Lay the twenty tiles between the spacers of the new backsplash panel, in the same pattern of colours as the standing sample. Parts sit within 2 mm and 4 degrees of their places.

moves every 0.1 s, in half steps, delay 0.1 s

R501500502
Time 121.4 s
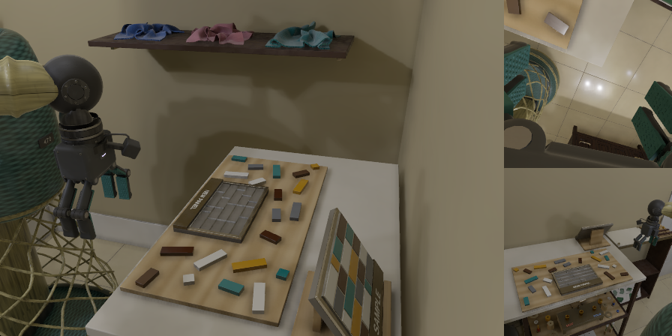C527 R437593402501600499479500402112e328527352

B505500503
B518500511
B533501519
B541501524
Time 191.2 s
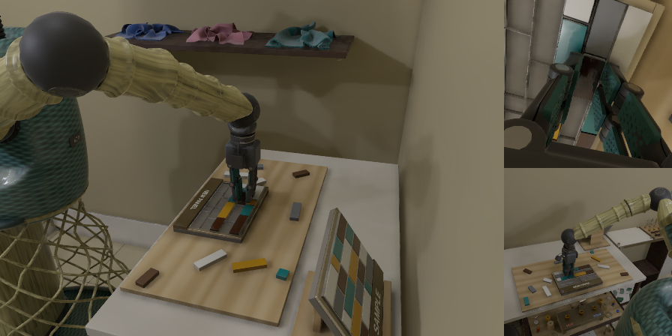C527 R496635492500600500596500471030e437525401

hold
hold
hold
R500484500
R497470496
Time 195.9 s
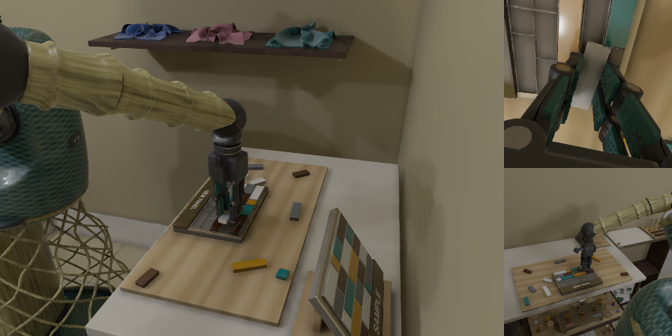C527 R489630468499600499591501459022e419523381

R512518547502482498500
R504512522
hold
R500498500
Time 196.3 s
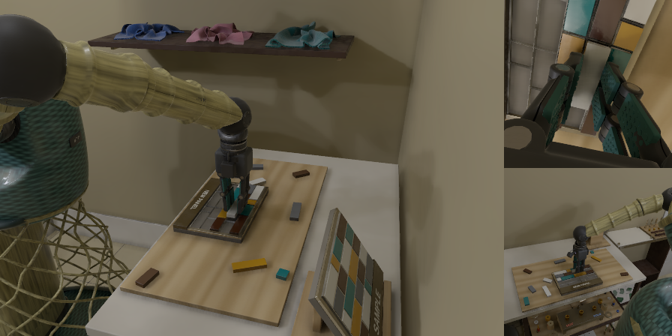C527 R491633476500600500595500470022e427524389

hold
hold
R500506500500498500500
R500510500
R500510500
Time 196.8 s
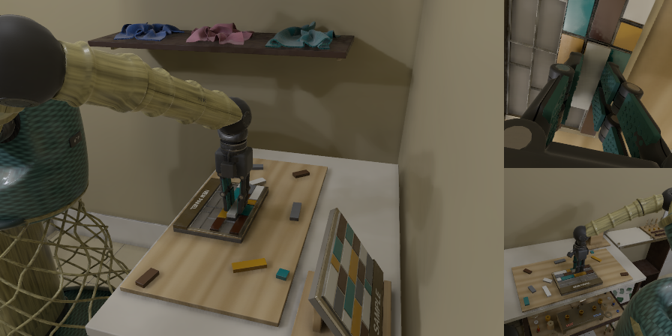C527 R492633476500600500596500470022e427525388

R500506500
hold
R498502500500500500513
hold
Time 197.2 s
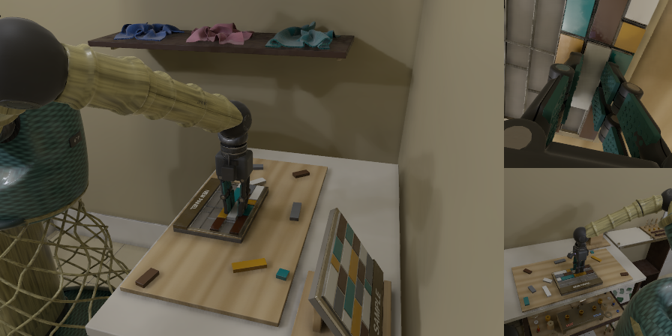C527 R492635476500600500596500471022e428525389

hold
hold
hold
hold
R500484502
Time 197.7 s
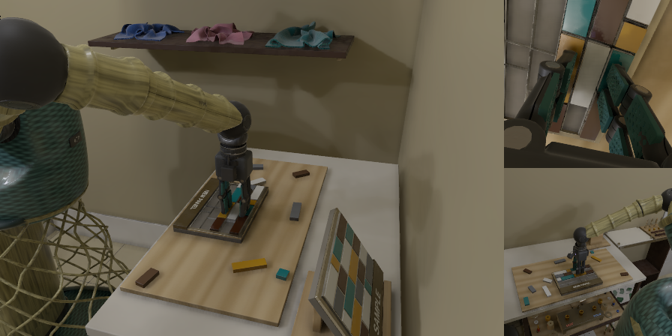C527 R491635476500600500596500471035e428525388

R501470504500498500500
R500472520500488500500e502492508
R499486543500478500500e519502523
R500496578500462500500e538504547
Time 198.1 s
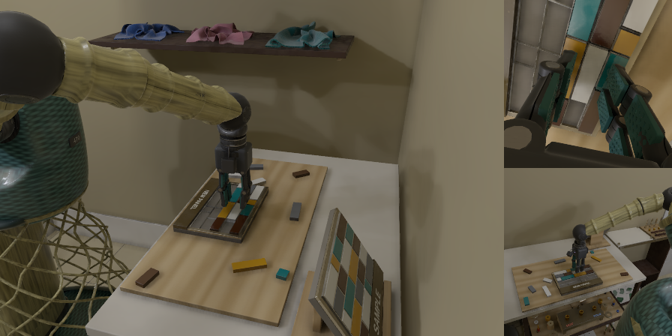C527 R491630479500600500597500477035e427523389

R500498606500446500500e553504569
R496500617500440500500e559508578
R496500619500440500500e557512580
R498500617502440500500e554514581
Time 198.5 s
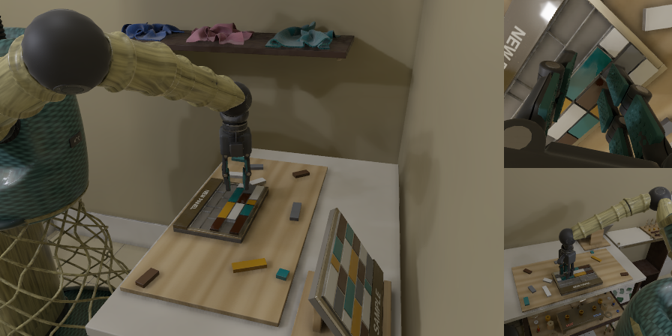C527 R491630502500600500599500516035e438524402

R498500617502440500500e550516584
R496500617502440500500e549520586
R496500619502440500500e545522587
R498500619502440500500e541524590
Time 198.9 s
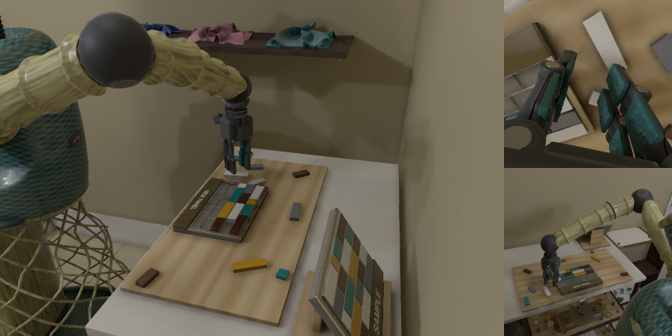C527 R491630528500600500581501559035e449528421

R497500615502440500500e537526590
R497500611502442500500e533526589
R496502601502448498500e527528582
R497512576502460498500
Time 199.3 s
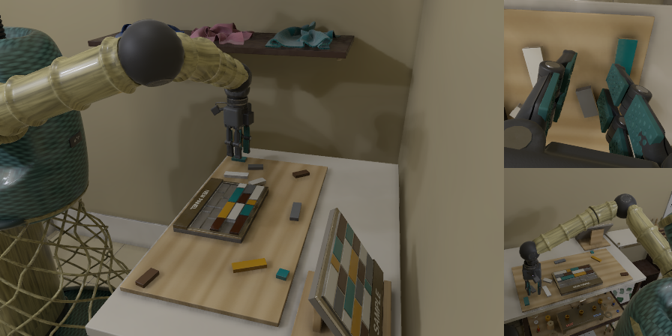C527 R491630553499600500548501588035e458533441

R500518549502474500500
R500514520
R499506504
hold
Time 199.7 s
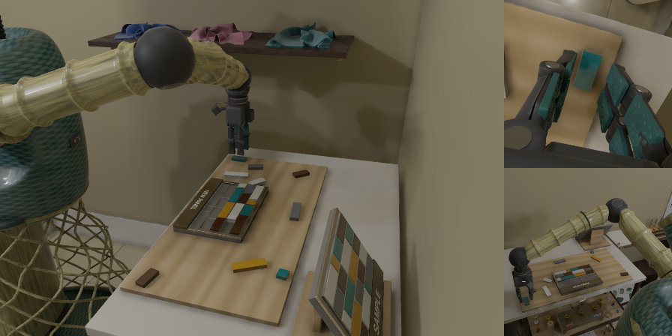C527 R491633562499600500533500595036e462538451

hold
R502518500500498500500
R502534498
R500532498
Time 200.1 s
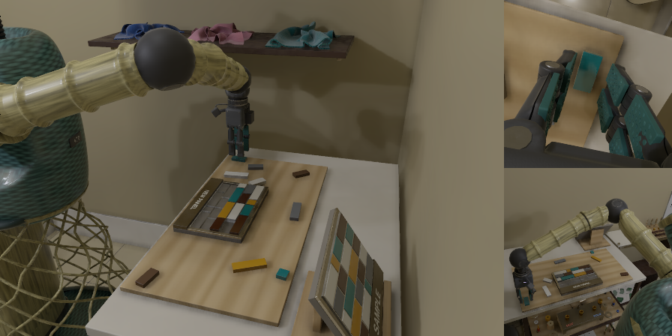C527 R491636562500600500532500595035e462538451

R498516500e504512501
R498506500e502508502
Re500502502
hold
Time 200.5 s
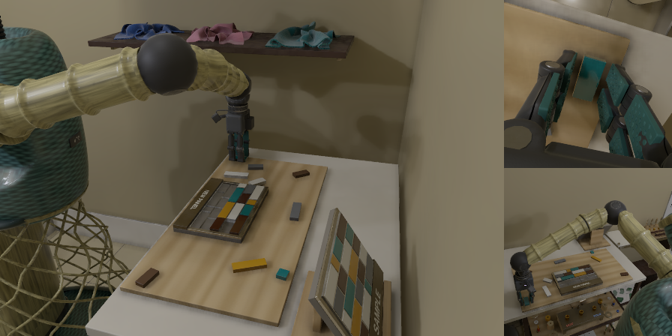C527 R491639561500600500532500595036e463541452

R500500500500500500482
hold
hold
hold
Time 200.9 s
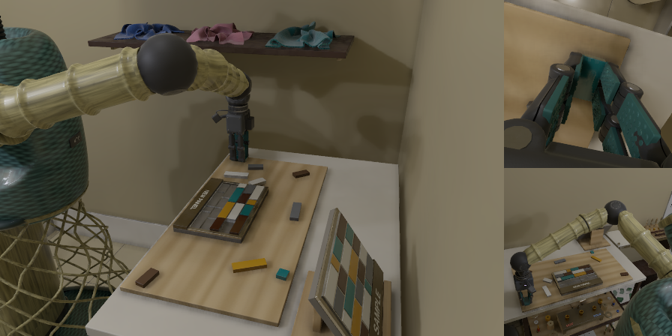C527 R491639561500600500532500595022e463541452

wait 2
R500476502
R500454498e492478491
R498452480500508500500e489476476
R497466456500520500500e485474456
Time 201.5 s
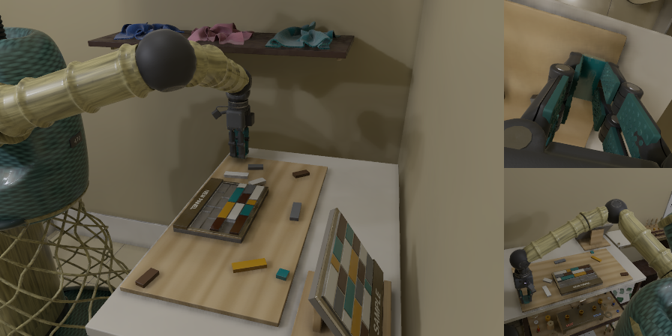C527 R491635561500600500532500595022e462538451

R499482418500536500500e479474429
R498494392498546500500e471474410
R497498380500552500500e465476401
R495500378498554500500e461478402
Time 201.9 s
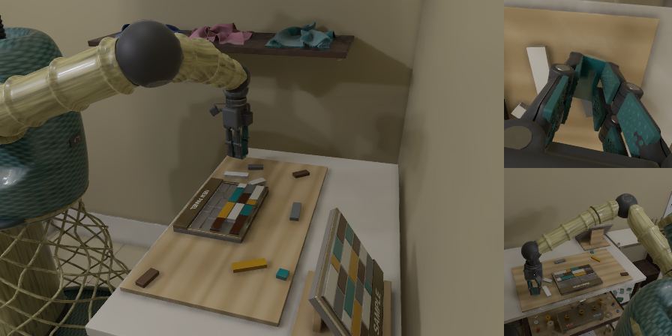C527 R490630545500600500554500584022e457532437

R496498380498552502500e456476405
R496500380498552502500e452482406
R498500380498554500500e450486408
R498500380498554500500e447488411
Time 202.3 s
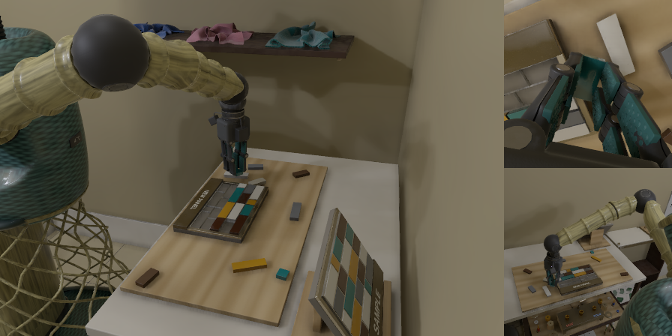C527 R489630519500600501583500556022e447528415

R498498380498552500500e441488414
R496500382498552500500e440492418
R498500382498554500500e439496421
R498500382498552502500e437500423
